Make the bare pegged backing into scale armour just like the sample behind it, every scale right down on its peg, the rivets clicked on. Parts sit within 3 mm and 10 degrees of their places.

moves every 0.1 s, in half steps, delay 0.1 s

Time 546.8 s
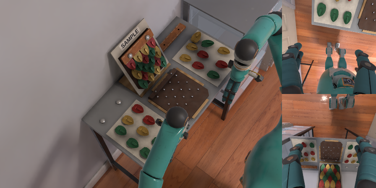C562 R558813415501600500446501416126t500425646i512574647m488574647e598790467 L501835368500600500554500584126t500575645i512426647m488426647e476809306

hold
B502498500
B507493500
B514485500
B520478500
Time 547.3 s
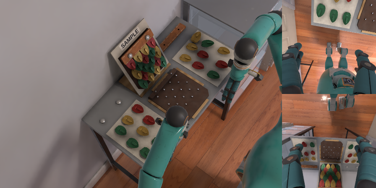C562 R558812416501600501446501416126t500425646i512574647m488574647e598790469 L501834369500600500554500584126t500575645i512426647m488426647e475809308

B525472500
B529468500
B531467500
B531467500
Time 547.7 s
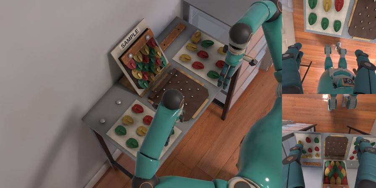C562 R555813434501600500446501416126t500425646i512574647m488574647e596790484 L498834386500600500554500584126t500575645i512426647m488426647e473809323

B529469501
B526472501
B521478500
B514484500
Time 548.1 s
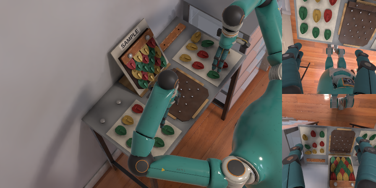C562 R552813452501600500446501416126t500425646i512574647m488574647e592790502 L495835404500600500553500584126t500575645i512426647m488426647e469809341

B507492500
hold
hold
hold
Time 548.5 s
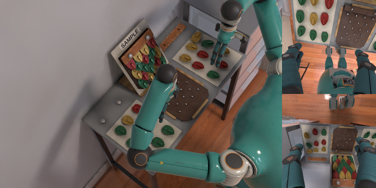C562 R551813456501600500446501416126t500425646i512574647m488574647e591790508 L494834408500600500554500584126t500575645i512426647m488426647e468809347

hold
hold
hold
hold
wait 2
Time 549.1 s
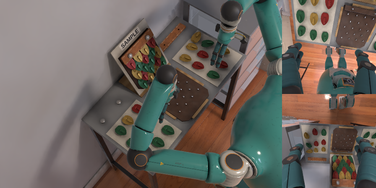C562 R551813456501600500446501416126t500425646i512574647m488574647e591790508 L494835408500600500554500584126t500575645i512426647m488426647e468809347

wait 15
R498502500
R494504497496502501500
R490508497494502503500
R486510496493502505500
R482514496491504507500
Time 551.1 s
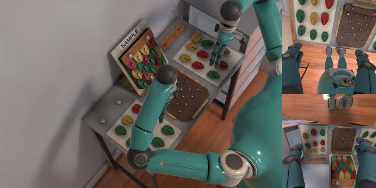C562 R550814455500600498445498416126t500425646i512574647m488574647e591791508 L494835408500600500554500584126t500575645i512426647m488426647e468809347

R478516495489504509500e517508508
R475518495487504510500
R471518494484506512500
R466522495482506514500
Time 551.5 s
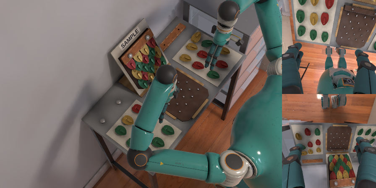C562 R545817454494599490443488418126t500425646i512574647m488574647e594793510 L494834408500600500554500584126t500575645i512426647m488426647e468809347

R462522497481506518500e525518511
R460522499481508520500e531514510
R456520498481508520500e527518512
R453522502481508522500e527518510
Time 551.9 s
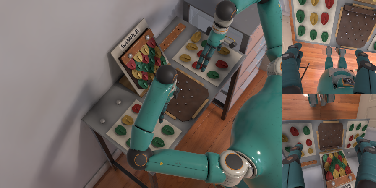C562 R537822453481596478442471424126t500425646i512574647m488574647e598797512 L494835408500600500554500584126t500575645i512426647m488426647e468810347

R451522505480510526500
R450520509482510528500
R450516513484510530500
R449514517484510530500e543516508
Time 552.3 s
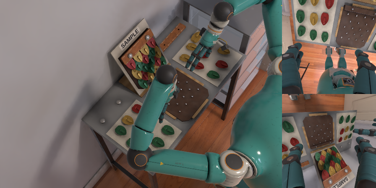C562 R528826453466588468443453432126t500425646i512574647m488574647e604802515 L494835408500600500554500584126t500575645i512426647m488426647e468809347

R453514522484510532500
R456510526487510535500
R460508531489508537500
R461504533491508539500
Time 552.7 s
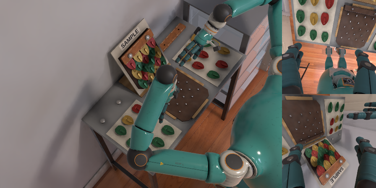C562 R515829457442572461453432444126t500425646i512574647m488574647e613806516 L494835408500600500554500584126t500575645i512426647m488426647e468809347

R465498536494508542500
R471490536498508544500
R477480533500506546500
R480466528505502551500
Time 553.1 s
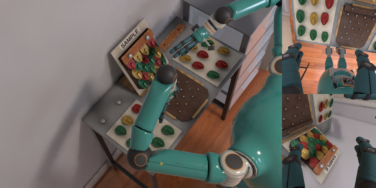C562 R507828465421549462473418449126t500425646i512574647m488574647e622809516 L494835408500600500554500584126t500575645i512426647m488426647e468809347

R485452518511498556500
R491434505516492563500
R500418486521486567500
R513406463527478570500
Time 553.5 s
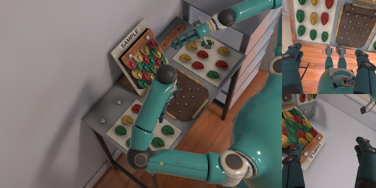C562 R503817469409516462509418444126t500425646i512574647m488574647e628810515 L494835408500600500554500584126t500575645i512426647m488426647e468809347

R526406443531470573500
R542416429533464569500
R553432420534460563500
R564450416536458561500
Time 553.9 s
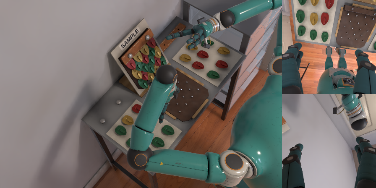C562 R507799459417483447552444436126t500425646i512574647m488574647e627811515 L494835408500600500553500584126t500575645i512426647m488426647e468809347

R574472417539456558500
R581492422541454552500
R582514428544454548500
R581536440544454544500
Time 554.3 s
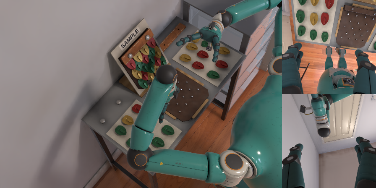C562 R525790439453473416588497452126t500425646i512574647m488574647e622811517 L494835408500600500554500584126t500575645i512426647m488426647e468809347

R579552454547454539500
R573566467550456533500
R565576481550458531500e473508504
R555582495553460527500
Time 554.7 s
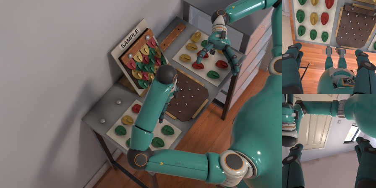C562 R543801428490496401593535489126t500425646i512574647m488574647e617812517 L494835408500600500554500584126t500575645i512426647m488426647e468809347

R543586512553464523500
R535586523554468519500
R526582534552472517500e476504501
R516578545552474515500e477508503
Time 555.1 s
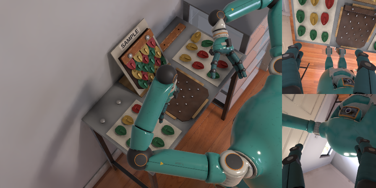C562 R554819430514534407583547530126t500425646i512574647m488574647e612812518 L494835408500600500554500584126t500575645i512426647m488426647e468809347

R507572551551478513500e478504501
R503562555549482511500e478500499
R498554558547486510500e482502500
R494546560545488510500e484502500
